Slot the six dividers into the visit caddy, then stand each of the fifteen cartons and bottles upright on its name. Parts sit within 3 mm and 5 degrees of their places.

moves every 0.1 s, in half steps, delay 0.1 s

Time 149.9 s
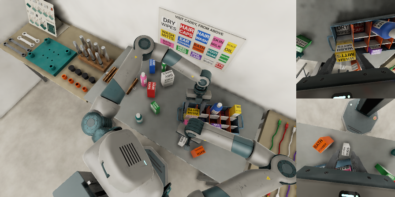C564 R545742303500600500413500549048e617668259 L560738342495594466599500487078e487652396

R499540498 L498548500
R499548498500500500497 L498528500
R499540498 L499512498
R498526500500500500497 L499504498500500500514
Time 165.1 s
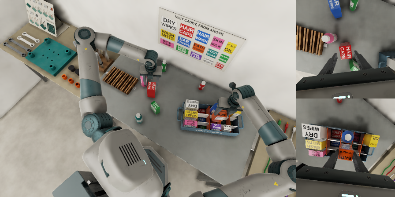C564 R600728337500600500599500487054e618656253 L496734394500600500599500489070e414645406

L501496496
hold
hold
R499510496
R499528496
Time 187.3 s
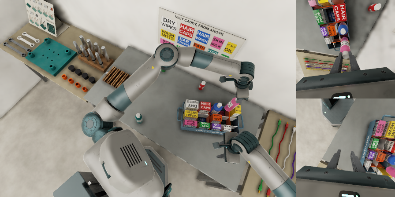C564 R585722282500600500513500599042e624661207 L619710351534594495513500599025e512638370

L496536499
L496520499
hold
hold
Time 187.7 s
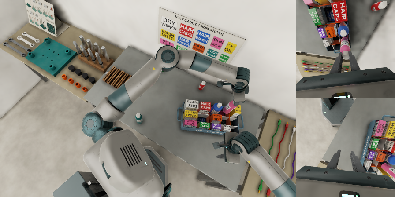C564 R585722282500600500513500599042e624661207 L619715350534594496513500599025e513640370

hold
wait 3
R493498502
hold
hold
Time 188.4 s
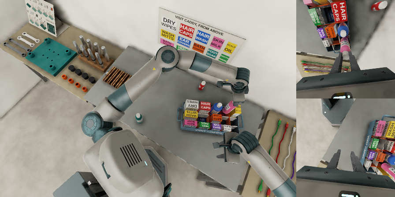C564 R585722282500600500513500599042e624661208 L619715350534594496513500599025e513640370

hold
hold
L496512499
L494530499e506516500
L494560500e508528502
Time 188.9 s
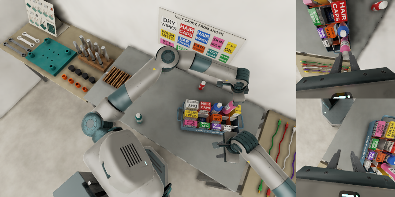C564 R585722282500600500513500599042e624661208 L619717350534594496513500599025e513641371

L496576501
L496578501
L496566499
L496546499
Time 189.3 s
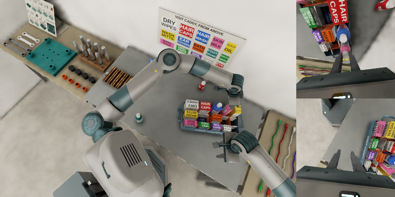C564 R585722283500600500513500599042e624661208 L619731351534594496513500599025e514647372

L496528499
L496512499
L496504499500500498512
hold
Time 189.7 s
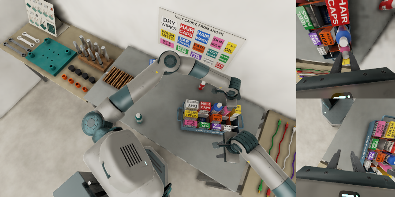C564 R585722282500600500513500599042e624661208 L619735350534594496513500599027e515649372

hold
hold
R493498502 L498492500
R477498509500500502500 L498474500
R455500522501500504500 L496452501
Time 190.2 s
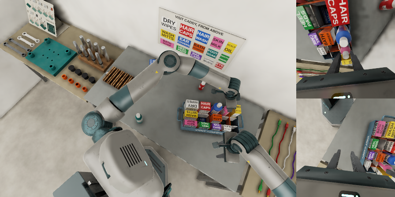C564 R584722283500600500513500599042e624661209 L619735350534594496513500599037e515649372

R425502537500500506500e503492569 L485430509500500502500
R401504549502500509500e499488595 L472420520
R384504560501500511500 L446434542499498504500
R379504562501500511500 L421460561500498506540
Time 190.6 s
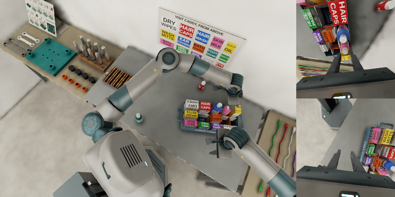C564 R572723289496600501513500599042e624659224 L616723352534594496513500599037e510642374

R377506562501500511500 L403486575500498508540
R377506562501500511500 L395500581500498508540
R378506560501500513500e471504623 L394506585500498508513
R377506562503500513500 L393510582501498511500e422494555
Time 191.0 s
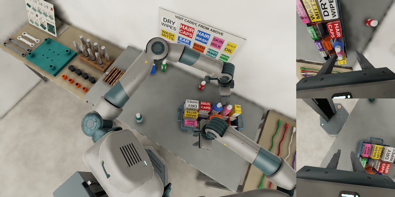C564 R551724300490600501513500599042e620659247 L600721365530595496511500599080e496639386

R378506560503500513500 L393512582501498511500e421496550
R378506560503500511500 L393512582501498511500e420498548
R378506560501500511500 L393512582501496511500e418504547
R377506562503500511500 L393514582501496511500e419508544
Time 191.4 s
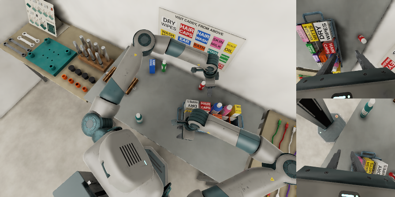C564 R530725311483599502513500599042e611659268 L582723380525597498510500599080e481637394

R379506562503500513500 L393514582e422510540
R380504561503500513500 L395514583500498508500
R380504561503500513500 L395512581501498511500
R380504559503500511500 L395510581501498511500
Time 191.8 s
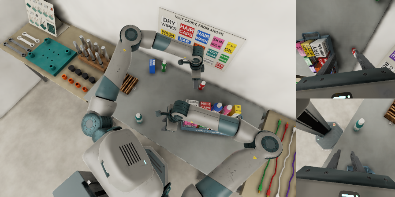C564 R509726322477597502513501599042e599662287 L563726395520598498508500600080e465639401

R380506559503500511500 L395512581501498511500
R383506557503500511500 L395512581502496509500e424514522
R389508555503500511500 L396512579501496511500e428512517
R401510547501500511500 L398510579e430514515
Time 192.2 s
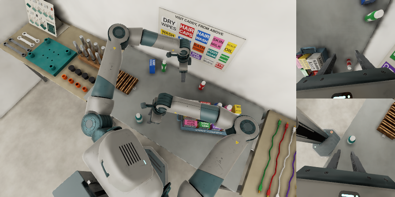C564 R488728333471596503513500599042e584666301 L545728410515599499507500600080e451641405

R427514535 L396512579500498510500e433518514
R451516523503500505500 L398512579500498510500e435518511
R472514512 L396512579501498511500
R484508504 L398512579501498511500
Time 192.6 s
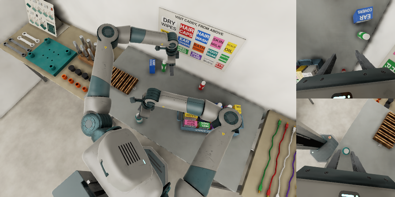C564 R475731339467594504512501599042e576669308 L527731424509600499505501600080e438643407

R494502500 L398512579502498509500
L398516579502496509500e444538509
L403520575502496509500e451542508
L414522565502498509500e464534505
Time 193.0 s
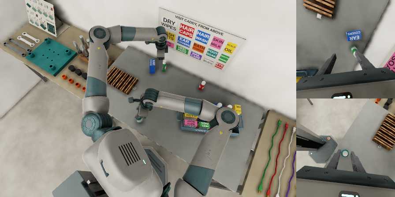C564 R474731340466594504513500599042e576669308 L509733438504600500504500600080e427649409

L436522548
L458522529501500504500
L478516515
L488510507501498502500
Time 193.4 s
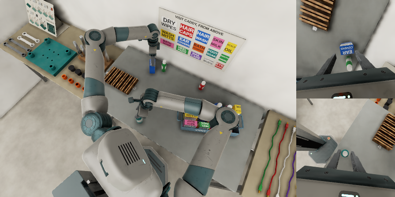C564 R474731340466594504513500599042e576669308 L498738447501600500503500600080e423652409

hold
hold
hold
hold
hold
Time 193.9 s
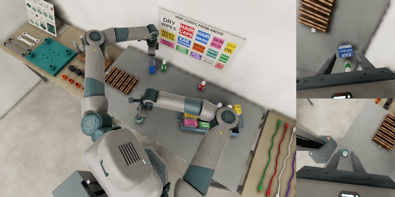C564 R474731340466594504513500599042e576669308 L497739448500600500502500600080e423653409

hold
R501500496 L501496496
R503500495 L503496495
hold
R501498496
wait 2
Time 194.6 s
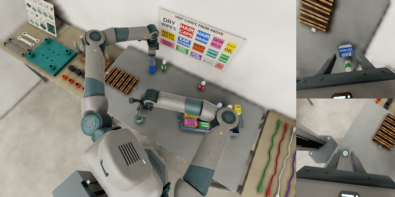C564 R474732339466594504513500599042e576670308 L497739447500600500502500600080e423652409

R501512496
R503528497
R503544497
R503550497500500502497
